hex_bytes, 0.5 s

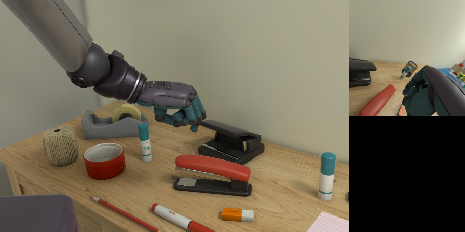R 9 319 672, 33 94 10, 94 -33 2, 0, tips 22 43 81, 17 52 122, 6 44 75, -10 40 66, -22 38 60. Camera 487, -3 40 92, 100 8 0

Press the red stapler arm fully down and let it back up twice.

97C6C3AA48007F5800FFF7EB8157EC800800800800800800800800800800800800
